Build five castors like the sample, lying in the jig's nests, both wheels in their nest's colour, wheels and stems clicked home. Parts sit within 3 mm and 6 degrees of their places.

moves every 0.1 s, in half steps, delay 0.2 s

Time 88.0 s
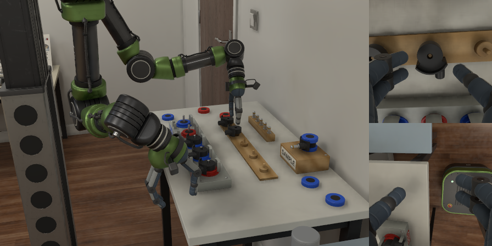C523 R491634464513599504405513472062t500460646i512539647m488539647e430605531 L544647614500600500505500400056t500537646i512464647m488465647e457599624

L500542500
L498524500
hold
hold
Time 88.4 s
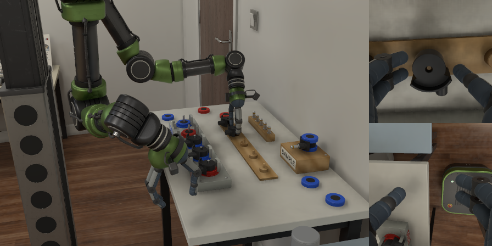C523 R491634464513599504405513472062t500460646i512539647m488539647e430605531 L544656614500600500505500400056t500537646i512464647m488465647e457599624

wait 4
L500498500
hold
hold
hold
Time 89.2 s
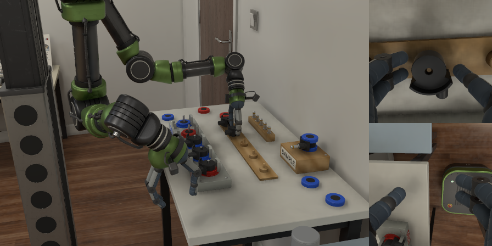C523 R491634464513599504405513472062t500460646i512539647m488539647e430605531 L544657614500600500505500400056t500537646i512464647m488465647e457599624

L498498500t500495500i500504500m500504500
Lt500488500i500511500m500511500
Lt500490498i500508499m500507499
Lt500497500i500503500m500502500
Lt500495499i500504499m500503499
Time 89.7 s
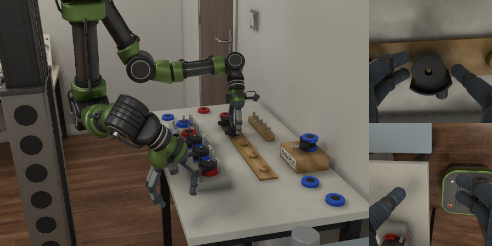C523 R491634464513599504405513472062t500460646i512539647m488539647e430605531 L544657614500600500505500400048t500533646i512468647m488468647e457599624

Lt500482495i500513497m500513497
Lt500498500i500503500m500503500
Lt500493498i500506499m500505499
L498496500t500483494i500515496m500514497
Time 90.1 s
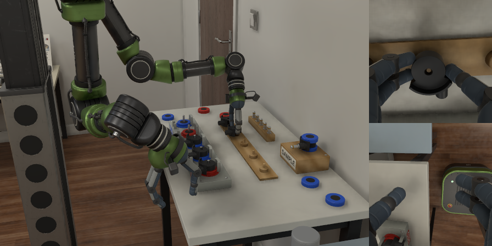C523 R491634464513599504405513472062t500460646i512539647m488539647e430605531 L544657614500600500505500400034t500525645i512474646m488474646e457599624

L498478500t500477491i500519494m500518495
L496458501t500481493i500516495m500515496
L488436498t500483494m500514496
L471426494t500486496i500513497m500512497
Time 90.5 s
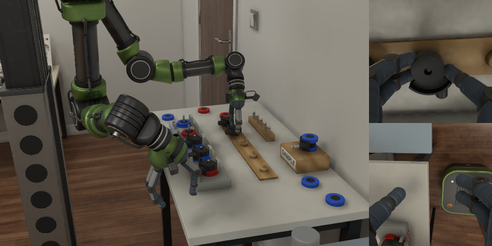C523 R491634464513599504405513472062t500460646i512539647m488539647e430605531 L544656614500600500505500400032t500524644i512475646m488475646e457599624

L436428486t500487496m500511497
L401442480t500488497i500512497m500510498
L372460474t500489497i500511497m500509498
L359476472t500490497i500510497
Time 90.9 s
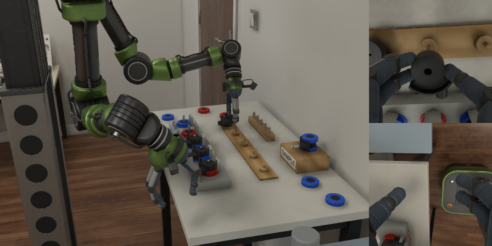C523 R491634464513599504405513472062t500460646i512539647m488539647e430605531 L542646613501600500505500400032t500524644i512475646m488474646e453600623

L357488472498500502500t500490498i500509498m500508498
L365494473t500491498m500507498
L392500477i500508498
L421502484t500492498
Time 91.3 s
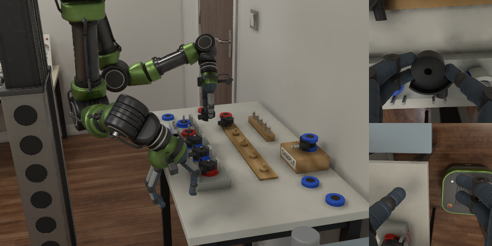C523 R491634464513599504405513472062t500460646i512539647m488539647e430605531 L516639608501600500505500400033t500524645i512475647m488474646e432606621

L457502493t500493498i500507498m500506499
Lm500505499
L496500501i500506498
hold
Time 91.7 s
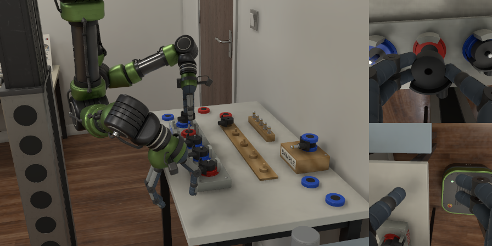C523 R491634464513599504405513472062t500460646i512539647m488539647e430605531 L500639605500600500505500400033t500525645i512475647m488474646e417608620

hold
L500512498502502504500t500492498i500507498m500506498
L501524496507502505500i500508498
L502530498507502505500m500507498
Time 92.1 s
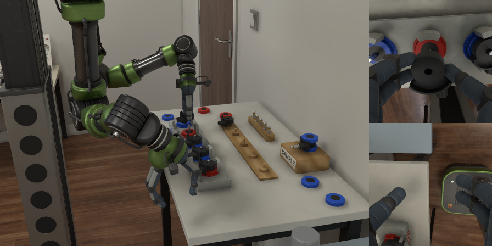C523 R491634464513599504405513472062t500460646i512539647m488539647e430605531 L500639605500600500505500400033t500525645i512474646m488474646e416608620

L502530498t500491497
L500530500t500490497i500509498
L498530500
L496532501m500508498
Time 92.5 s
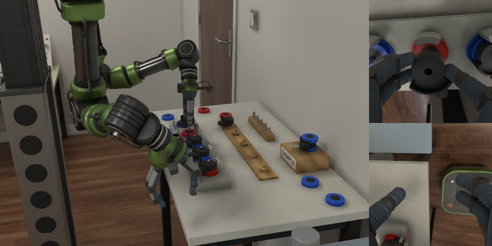C523 R491634464513599504405513472062t500460646i512539647m488539647e430605531 L501644604497600503504503400033t500525645i512475646m488474646e418608620

L496532501i500510498
L498524500
hold
hold
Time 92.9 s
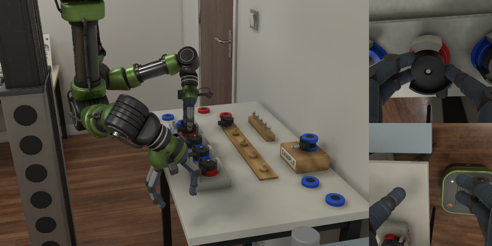C523 R491634464513599504405513472062t500460646i512539647m488539647e430605531 L500650604497600503504503400033t500524645i512475646m488474646e416608620

hold
R503482506500498500500t500504500i500497500m500497500 Lt500493498i500507498m500506499
R512462517t500503499 L498496500t500498500i500502500m500502500
R530446545500496500500 L498494500t500501500i500499500m500499500
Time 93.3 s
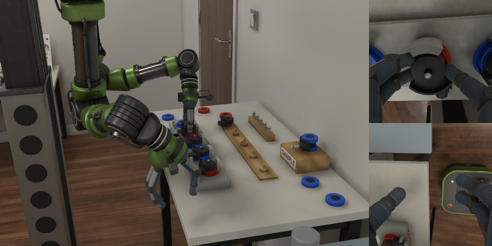C523 R491634464513599504405513472062t500460646i512539647m488539647e430605531 L501651604497600503504503400033t500524645i512475646m488474646e416608620

R548444577500494500500t500504499i500497499m500497499 L498490500t500502500i500498500m500498500
R562454603500492500500t500501500i500499500m500499500 L498476500t500503500i500497500m500497500
R572466618500492500500 L499462506500496500500t500504500i500496500m500496500
R574480624502492500500 L504454530498482498500t500513500i500489500m500488500
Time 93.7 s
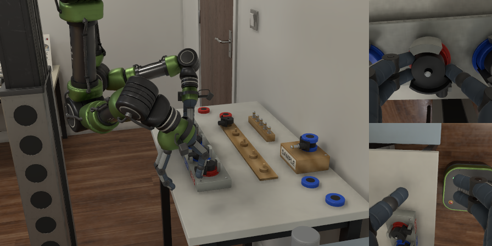C523 R497626473512599504406513470054t500464645i512535646m488535646e427605530 L500650604497600503504503400037t500527645i512473647m488472646e416608620

R578490625502490500500 L510456559498464496500m500490500
R578496625502488500500 L520464596498442496500i500492500
R579498627500488500500 L529472619499426496500
R577498629500486500500 L528478627499414494500
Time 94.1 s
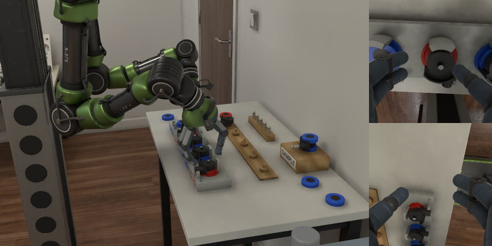C523 R511622495511599505407512464055t500464645i512536647m488536647e420605524 L502643611498600501518502402058t500538645i512463647m488463646e417608620

R577500631500484500500 L522482622499410494500
R573500632500482500500 L507486614497410492500
R571500632500480502500 L489488606497410492500
R567498633500476502500 L465490605497410492500
